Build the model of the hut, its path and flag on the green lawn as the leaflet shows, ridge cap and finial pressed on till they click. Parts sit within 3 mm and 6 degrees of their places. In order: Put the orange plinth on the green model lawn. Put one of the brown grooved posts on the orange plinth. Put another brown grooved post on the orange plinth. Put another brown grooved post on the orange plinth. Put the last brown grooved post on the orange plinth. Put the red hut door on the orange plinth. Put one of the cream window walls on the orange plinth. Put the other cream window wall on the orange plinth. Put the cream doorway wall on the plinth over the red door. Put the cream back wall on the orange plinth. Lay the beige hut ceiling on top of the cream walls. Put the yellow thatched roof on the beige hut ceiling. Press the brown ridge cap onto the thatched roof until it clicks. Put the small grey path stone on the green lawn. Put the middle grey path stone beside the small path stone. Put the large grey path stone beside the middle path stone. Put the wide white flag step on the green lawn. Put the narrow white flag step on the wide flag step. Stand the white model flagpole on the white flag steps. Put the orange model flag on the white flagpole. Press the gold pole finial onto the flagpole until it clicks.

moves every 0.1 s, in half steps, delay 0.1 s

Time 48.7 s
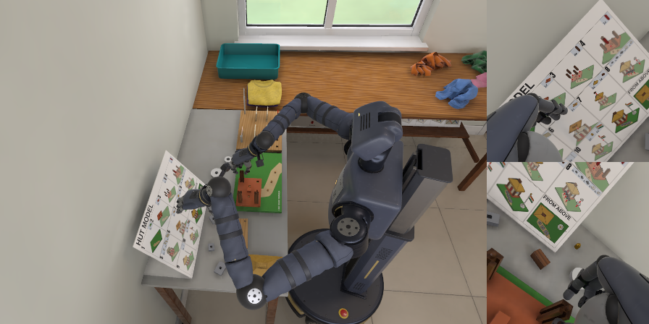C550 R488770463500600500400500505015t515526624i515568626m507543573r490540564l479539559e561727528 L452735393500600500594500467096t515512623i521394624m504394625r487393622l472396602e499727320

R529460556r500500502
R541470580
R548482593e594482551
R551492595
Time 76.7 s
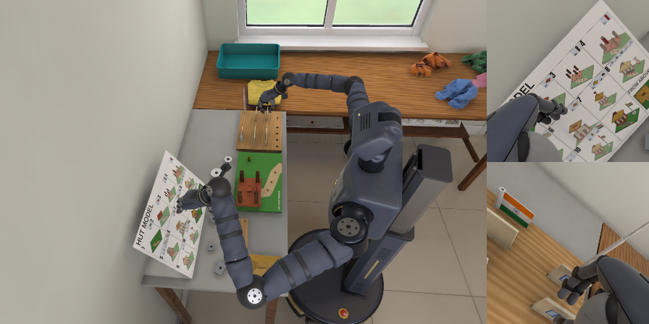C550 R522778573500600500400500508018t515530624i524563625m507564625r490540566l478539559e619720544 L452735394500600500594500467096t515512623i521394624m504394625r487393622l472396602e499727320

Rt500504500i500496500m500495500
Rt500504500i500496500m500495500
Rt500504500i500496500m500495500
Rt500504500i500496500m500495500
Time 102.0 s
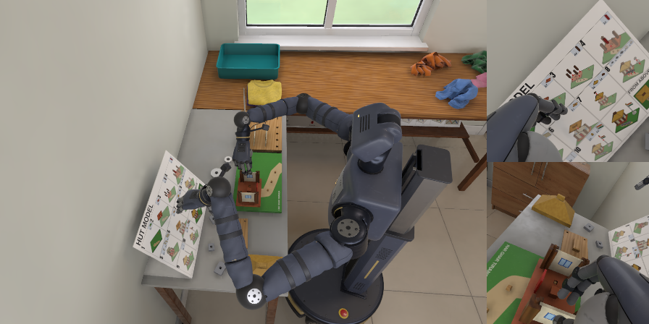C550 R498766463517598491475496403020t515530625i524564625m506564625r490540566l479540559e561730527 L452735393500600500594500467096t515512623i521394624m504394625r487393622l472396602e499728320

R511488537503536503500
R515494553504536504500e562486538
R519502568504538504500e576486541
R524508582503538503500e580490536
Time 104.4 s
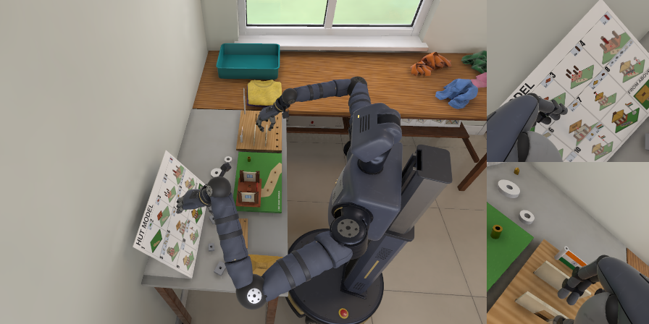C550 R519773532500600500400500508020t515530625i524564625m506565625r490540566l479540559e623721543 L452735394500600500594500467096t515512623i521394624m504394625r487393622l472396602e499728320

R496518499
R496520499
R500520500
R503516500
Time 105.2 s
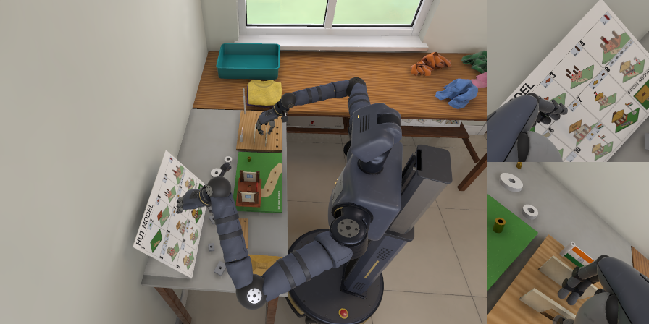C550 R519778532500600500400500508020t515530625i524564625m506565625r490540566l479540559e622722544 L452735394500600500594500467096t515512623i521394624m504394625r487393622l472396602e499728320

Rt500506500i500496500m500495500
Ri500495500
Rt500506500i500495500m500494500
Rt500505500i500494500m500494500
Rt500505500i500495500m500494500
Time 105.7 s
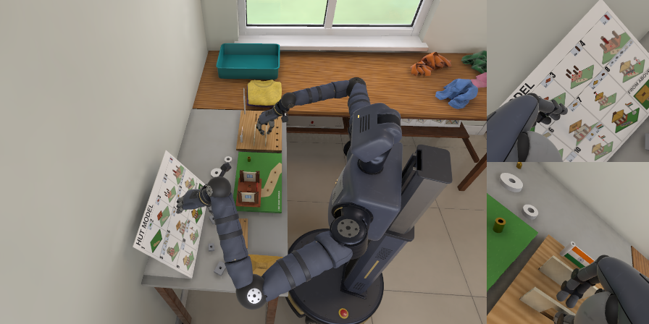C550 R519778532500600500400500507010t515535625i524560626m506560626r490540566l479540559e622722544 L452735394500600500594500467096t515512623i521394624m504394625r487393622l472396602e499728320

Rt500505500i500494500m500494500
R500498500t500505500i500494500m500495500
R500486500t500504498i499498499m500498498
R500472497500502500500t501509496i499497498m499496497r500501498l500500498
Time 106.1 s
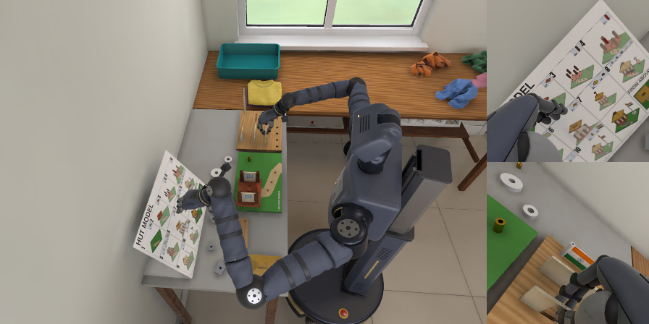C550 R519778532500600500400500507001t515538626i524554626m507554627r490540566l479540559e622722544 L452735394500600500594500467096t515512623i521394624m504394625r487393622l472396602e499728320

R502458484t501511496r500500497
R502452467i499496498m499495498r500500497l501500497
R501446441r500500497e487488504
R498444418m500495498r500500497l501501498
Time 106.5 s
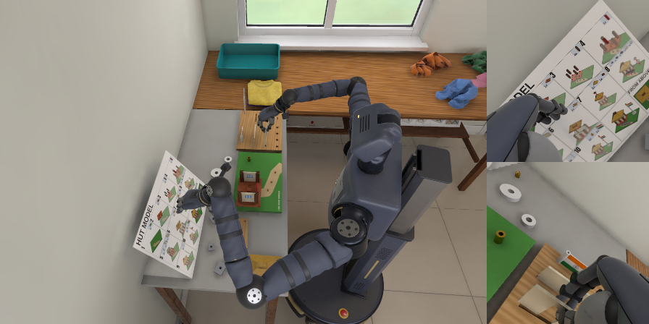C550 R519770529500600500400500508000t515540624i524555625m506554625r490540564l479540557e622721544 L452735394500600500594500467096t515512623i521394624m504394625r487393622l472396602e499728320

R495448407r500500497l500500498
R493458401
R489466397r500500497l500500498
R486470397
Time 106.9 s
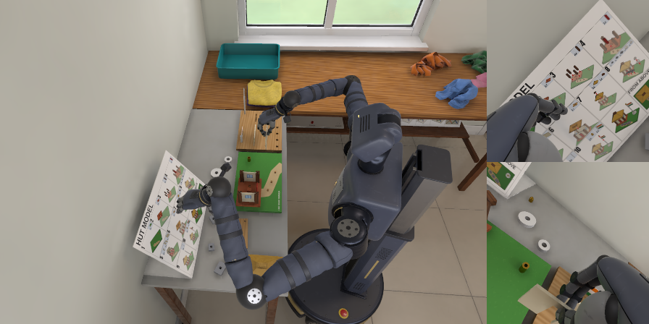C550 R518759509500600500400500508000t515540624i524555625m506554626r490540561l479540555e614719544 L452735393500600500594500467096t515512623i521394624m504394625r487393622l472396602e499728320

R484474395e407492493
R483478394r500501498l500501498
R479482395500498500500
R477484394
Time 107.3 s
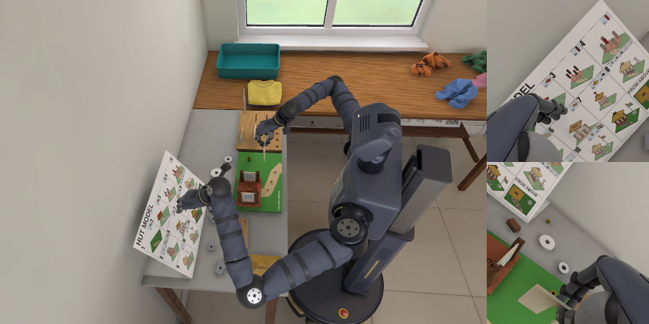C550 R515753486500600500400500509000t515540624i524555625m506554626r490540558l479541553e593718543 L452735394500600500594500467096t515512623i521394624m504394625r487393622l472396602e499728320

R476486395r500501499l500501499e385486453 Le500502500
R474488396e388482442
R474492399e398484438
R474498408r499502499
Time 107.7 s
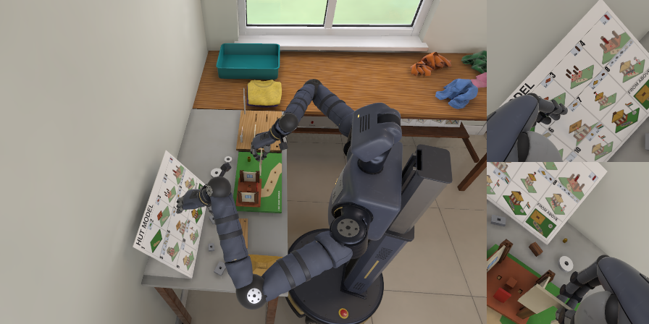C550 R509750462500600500400500508000t515540624i524555625m506554626r490541557l478542551e568716533 L452735394500600500594500467096t515512623i521394624m504394625r487393622l472396602e499728320

R482508436
R492516466
R496512487
hold
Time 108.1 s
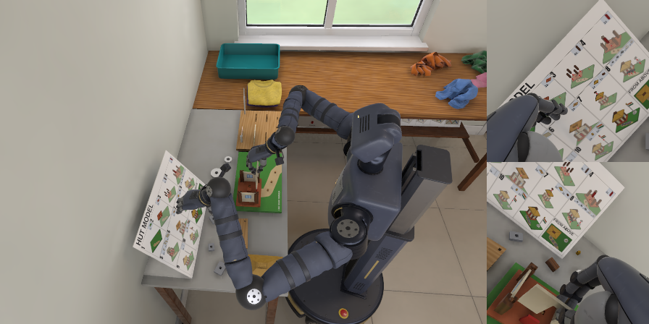C550 R505751448500600500400500508000t515540624i524555625m506554626r490543556l478542551e554715523 L452735393500600500594500467096t515512623i521394624m504394625r487393622l472396602e499728320

hold
hold
R503500500501496507500
R506502500503492511500
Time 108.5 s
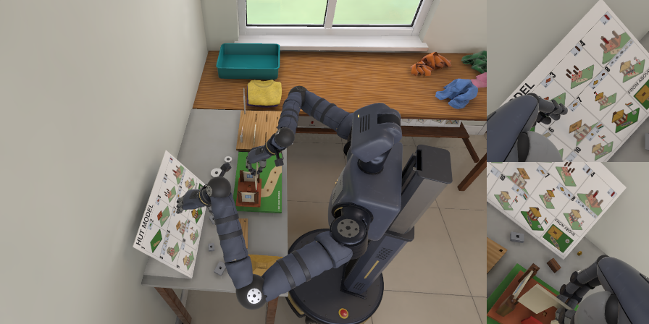C550 R505752447498600501400498506000t515540624i524555625m506554626r490543556l478542551e554716523 L452735393500600500594500467096t515512623i521394624m504394625r487393622l472396602e499728320

R506506500
R503510500501498501500
R500512500501500501500
R500510500
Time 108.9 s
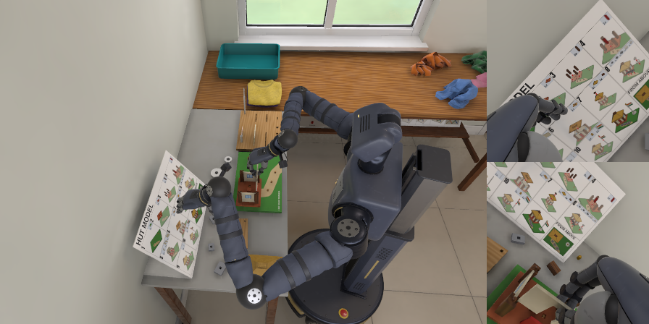C550 R506753447495600502400495504000t515540624i524555625m506554626r490543556l478542551e555717523 L452735394500600500594500467096t515512623i521394624m504394625r487393622l472396602e499728320

hold
hold
R500500500
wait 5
R500502500
R500506500
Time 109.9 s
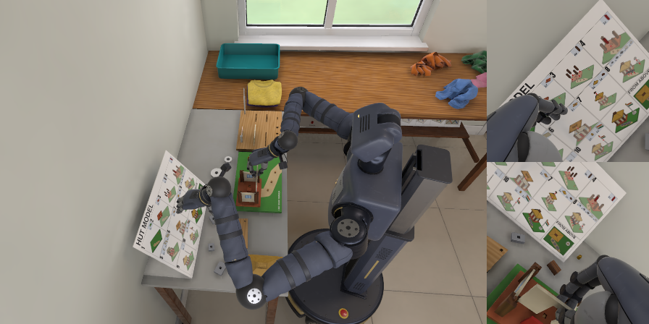C550 R506755447494600502400494504000t515540624i524555625m506554626r490543556l478542551e555718523 L452735393500600500594500467096t515512623i521394624m504394625r487393622l472396602e499728320

R500508500
R501508501
R503508500
R501506499
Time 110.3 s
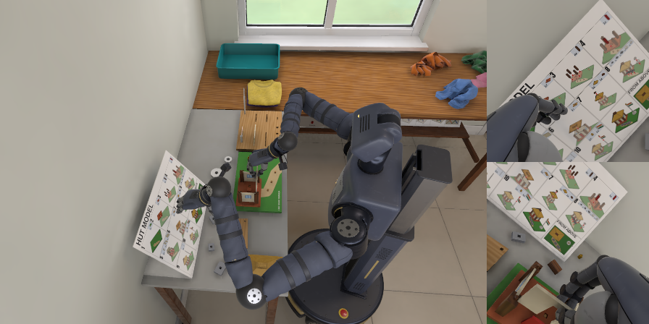C550 R505756447494600502400494504000t515540624i524555625m506554626r490543556l478542551e555718523 L452735393500600500594500467096t515512623i521394624m504394625r487393622l472396602e499728320

hold
hold
hold
R500510500
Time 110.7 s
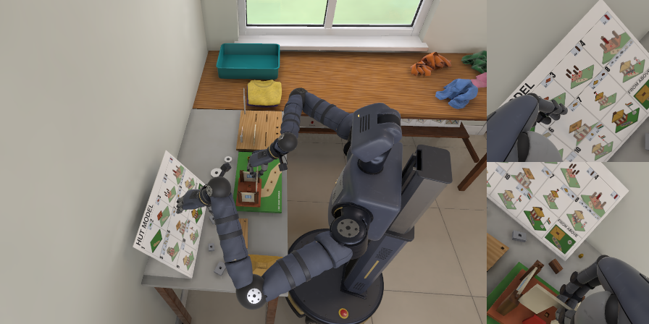C550 R506757447494600502400494504000t515540624i524555625m506554626r490543556l478542551e555719523 L452735393500600500594500467096t515512623i521394624m504394625r487393622l472396602e499728320

R500520500
R500528500
R500532500
R500534500
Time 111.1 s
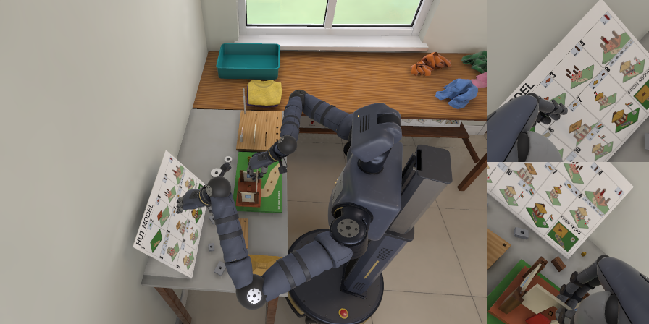C550 R506762447494600502400494504000t515540624i524555625m506554626r490543556l478542551e555721523 L452735394500600500594500467096t515512623i521394624m504394625r487393622l472396602e499728320

R500534500e504512504
R501534501
R501532501
R500526500
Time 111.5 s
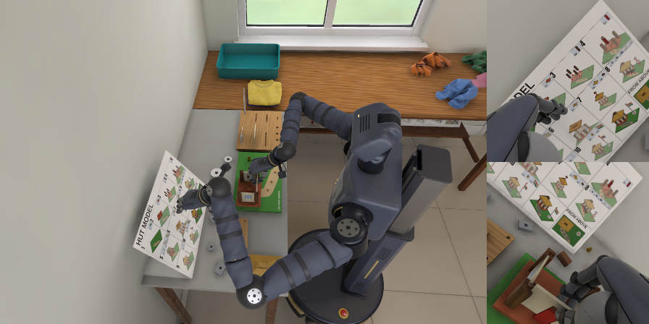C550 R506769447495600502400494504000t515540624i524555625m506554626r490543556l478542551e556725524 L452735394500600500594500467096t515512623i521394624m504394625r487393622l472396602e499728320

R500518500
R500510500
hold
hold
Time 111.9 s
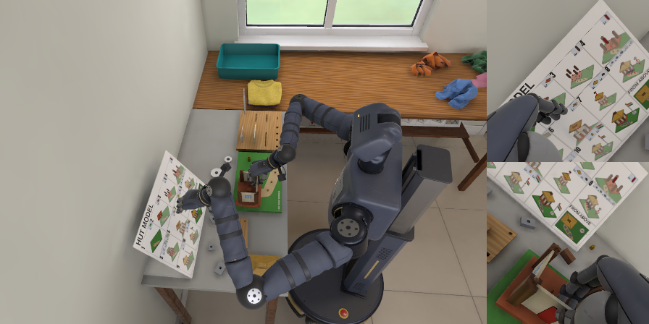C550 R505773447494600502400494504000t515540624i524555625m506554626r490543556l478542551e556728524 L452735393500600500594500467096t515512623i521394624m504394625r487393622l472396602e499728320

Rt500507498i500497499m500496498
Rt500502499i500499499m500499499
Rt500499500i500501500m500501500
Rt500498500i500502500m500502500
Rt500497500i500503500m500503500
Rt500496500i500505500m500504500
Rt500495500m500505500r500498504l501498503
Rt500497500r500499504l500499503
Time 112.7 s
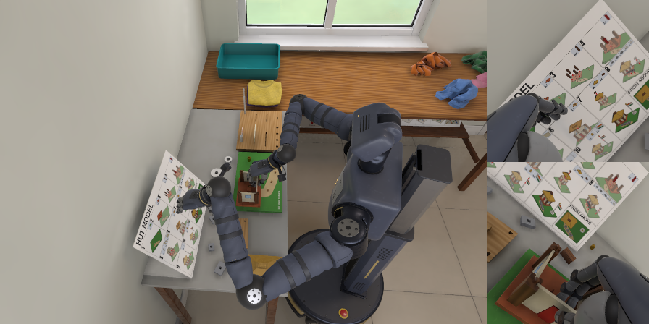C550 R506773447494600502400494504007t515536625i524558625m507558625r490543556l478542551e556728524 L452735393500600500594500467096t515512623i521394624m504394625r487393622l472396602e499728320

Rr500498507l501498505
Rl500499503
R500496500r500500504
R500482500r500500502l500500502
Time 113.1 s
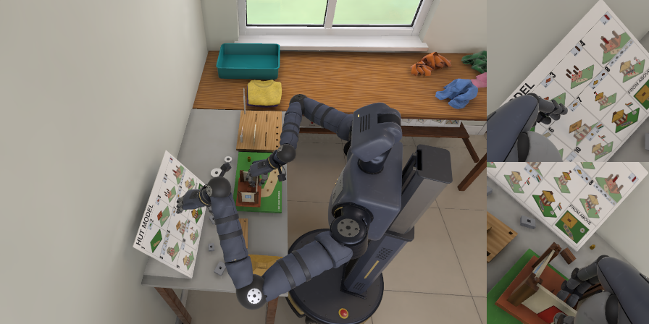C550 R506773447494600502400494504013t515533625i524561625m507561626r490540563l478540556e556728524 L452735393500600500594500467096t515512623i521394624m504394625r487393622l472396602e499728320

R500468503r500500502
R501462521500500497500
R499462545t500496500i500503500m500503500r500500502l501500502
R499472574499502499500r500500501
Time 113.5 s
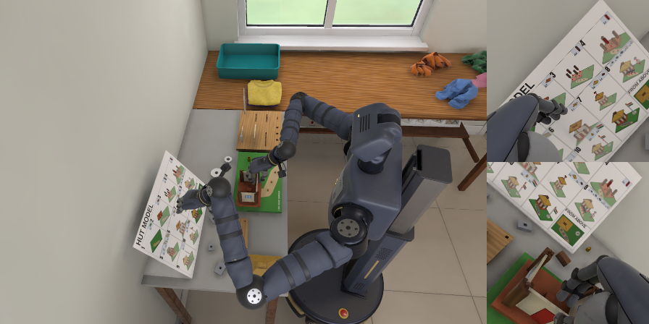C550 R506767449495600502400495504013t515533625i524561625m507561626r490541565l478540558e557725525 L452735393500600500594500467096t515512623i521394624m504394625r487393622l472396602e499728320

R497484595
R497494603e593486555
R497500603499502499500
R497504603
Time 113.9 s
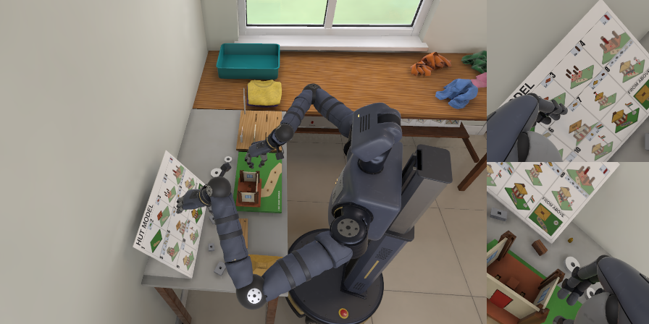C550 R505763468496600501400496505020t515529625i524564625m507564626r490541566l479540559e574721536 L452735394500600500594500467096t515512623i521394624m504394625r487393622l472396602e499728320

R497508603500500497500
R497510603
R497510603500502500500
R497508603500502500500
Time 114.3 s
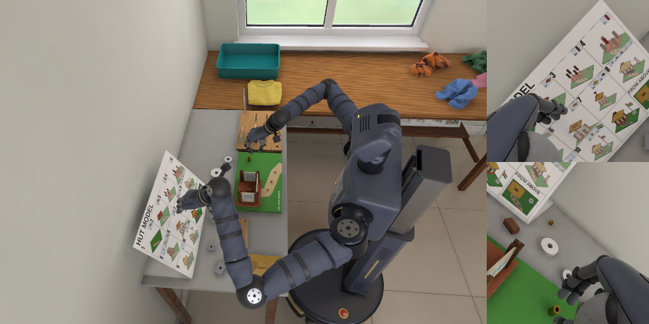C550 R505764491498600501400498505020t515529625i524564625m507564626r490541566l479540559e592721542 L452735394500600500594500467096t515512623i521394624m504394625r487393622l472396602e499728320

R496508602499502499500
R497510603e541490505
R499512602
R499514596501502499500
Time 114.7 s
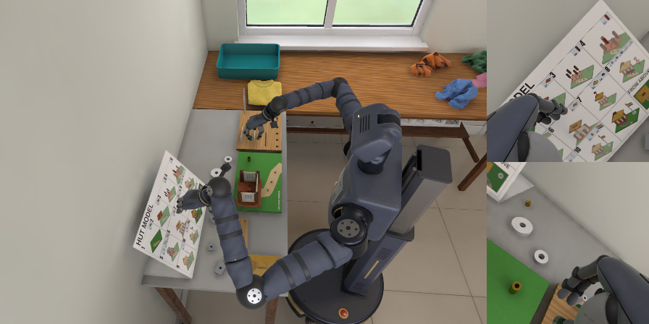C550 R504767517498600500400498507020t515529625i524564625m507564626r490541566l479540559e605720544 L452735394500600500594500467096t515512623i521394624m504394625r487393622l472396602e499728320

R500518586500502497500
R501524558
R500526528
R500516508
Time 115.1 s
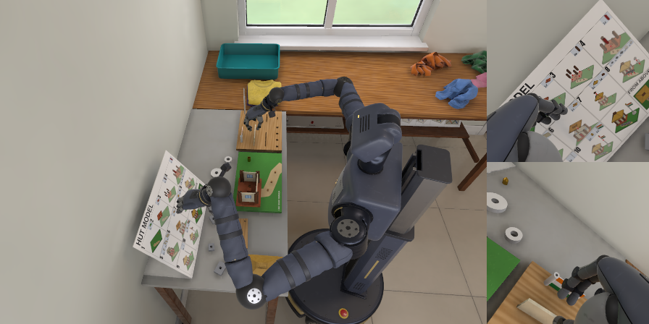C550 R504772533500600500400500508020t515529625i524564625m507564626r490541566l479540559e607722544 L452735394500600500594500467096t515512623i521394624m504394625r487393622l472396602e499728320

hold
hold
hold
R500506500499502499500
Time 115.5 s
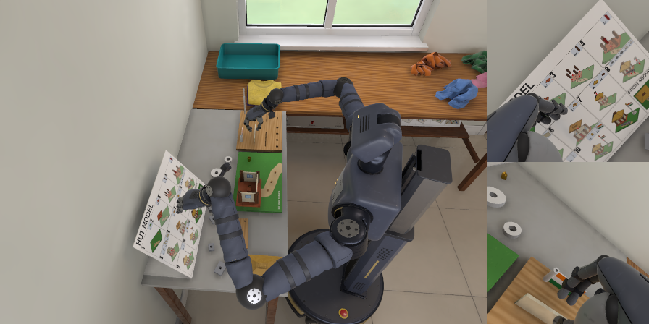C550 R504773533500600500400500508020t515529625i524564625m507564626r490541566l479540559e608722544 L452735393500600500594500467096t515512623i521394624m504394625r487393622l472396602e499728320

R500514500
R500518500
R500518500
R501516499
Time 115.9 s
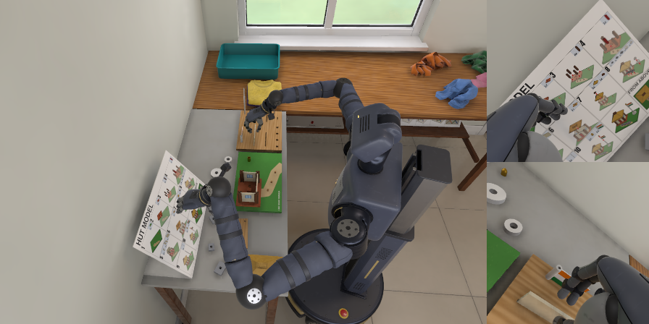C550 R504776534500600499400500508020t515529625i524564625m507564626r490541566l479540559e607723544 L452735394500600500594500467096t515512623i521394624m504394625r487393622l472396602e499728320

R501512499
R500506500
hold
hold
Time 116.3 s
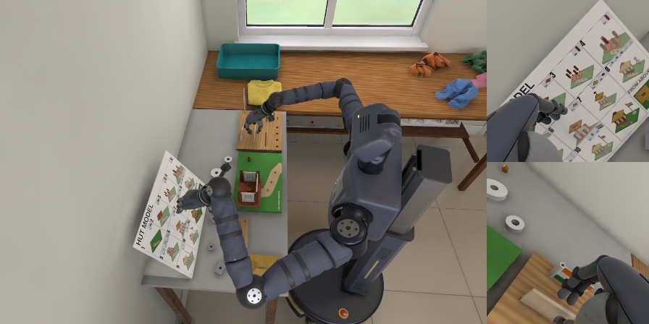C550 R504778533500600499400500508020t515529625i524564625m507564626r490541566l479540559e607723544 L452735394500600500594500467096t515512623i521394624m504394625r487393622l472396602e499728320

Rt500506500i500496500m500495500
Rm500494500
Rt500506500i500495500m500494500
Rt500506500i500495500m500494500
Rt500505500i500495500m500494500
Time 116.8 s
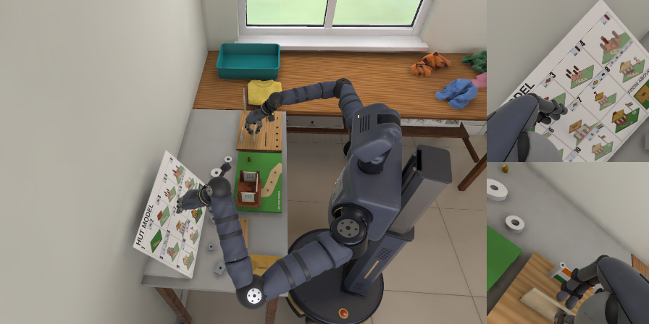C550 R504778533500600499400500508007t515536625i524558625m507557626r490541566l479540559e607723544 L452735394500600500594500467096t515512623i521394624m504394625r487393622l472396602e499728320

Rt500505500i500495500m500494500
R500498500t500502500i500495500m500498499
R500486500t500503499i499497500m500498499
R500470497t501508497i499499499m499496498r500500499
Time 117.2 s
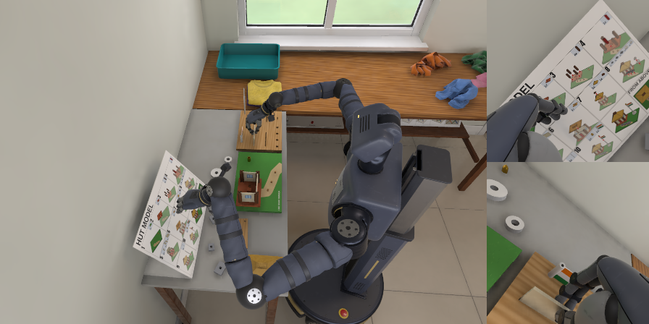C550 R504778533500600499400501508002t515537625i524554626m507554626r490541566l479540559e607723544 L452735394500600500594500467096t515512623i521394624m504394625r487393622l472396602e499728320

R499458484t501512496i499498498m499494497r500500497l500500497
R496452467i499497498
R489448440t501510497r500500497
R484448418i499495499r500500497l501501498
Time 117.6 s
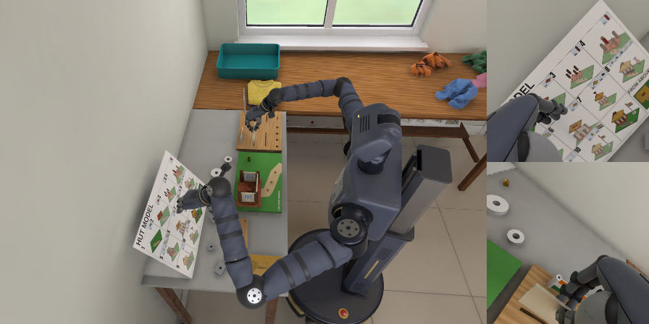C550 R503768528500600499400500509000t515539624i524555625m506553626r490540563l479540557e606721544 L452735394500600500594500467096t515512623i521394624m504394625r487393622l472396602e499728320

R483452405l501501498e451486495
R481458401i499495498m500495498r500500497l501501498e442484492
R481464398l500500498e436488489
R480468397500498500500i499496498r500501497l500500498e427488485
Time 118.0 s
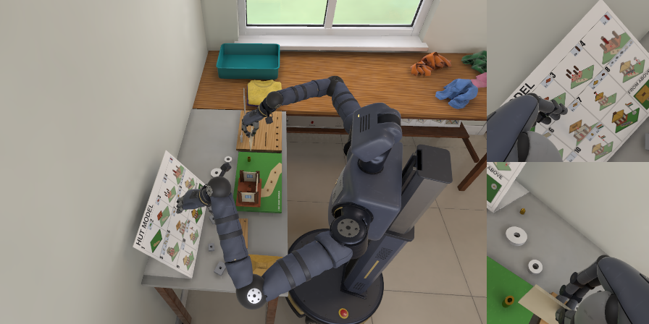C550 R499758507500600500400500509000t515539625i524554625m507554626r490540560l479541554e596719543 L452735394500600500594500467096t515512623i521394624m504394625r487393622l472396602e499728320

R480472397e421484476
R480474397t500510497r500501497l500501498e420484472
R479476395e416484465
R479478395e414484458
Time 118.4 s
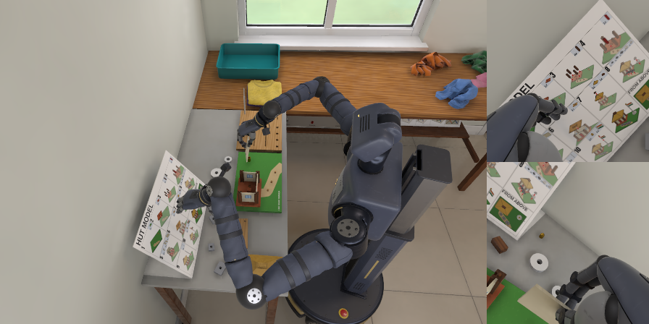C550 R494751481500600500400500508000t515539625i524555625m507554626r490541557l478541552e575715537 L452735394500600500594500467096t515512623i521394624m504394625r487393622l472396602e499728320

R479480395r500501499e414480449
R479486395
R479492398
R481500406
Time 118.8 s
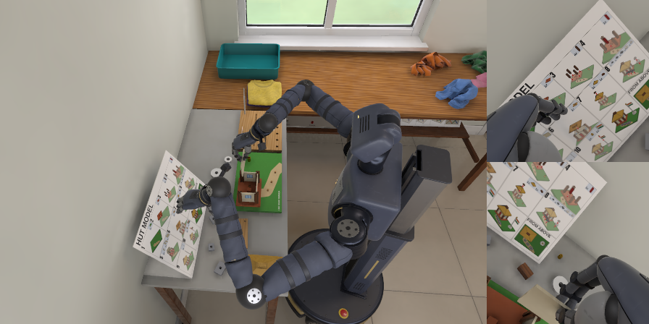C550 R490748461500600500400500508000t515539625i524555625m507554626r490542556l478542551e561712528 L452735393500600500594500467096t515512623i521394624m504394625r487393622l472396602e499728320

R488514436
R493522470
R499516490
hold
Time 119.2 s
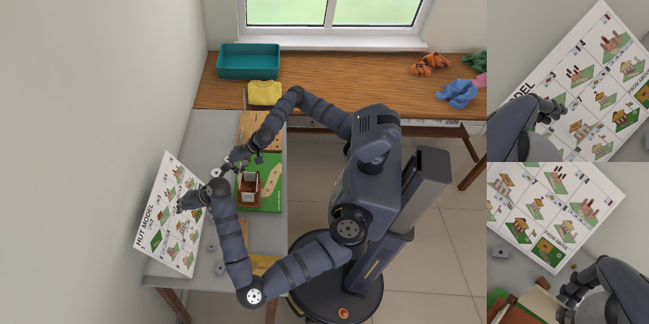C550 R487751449500600500400500508000t515539625i524555625m507554626r490542556l478542551e550712519 L452735393500600500594500467096t515512623i521394624m504394625r487393622l472396602e499728320

hold
hold
R500500500501496504500
R503500500501494507500
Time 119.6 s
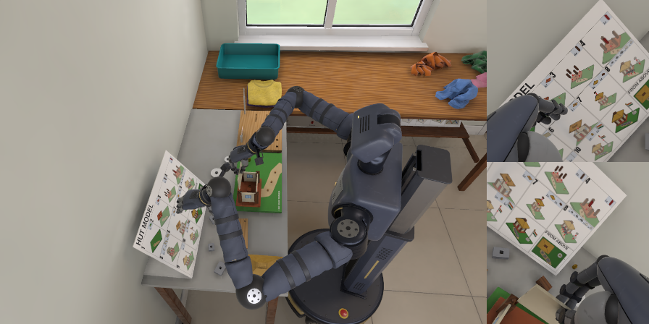C550 R487751449499600500400499507000t515539625i524555625m507554626r490542556l478542551e550713519 L452735393500600500594500467096t515512623i521394624m504394625r487393622l472396602e499728320

R504502501501494507500
R503502500501494507500
R503504500501496504500
R500508500
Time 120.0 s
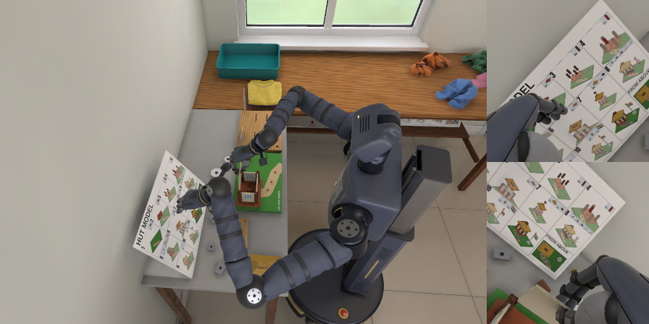C550 R488752449494600501400494503000t515539625i524555625m507554626r490542556l478542551e551714520 L452735394500600500594500467096t515512623i521394624m504394625r487393622l472396602e499728320

R500512500
R500510500
R500506500
hold
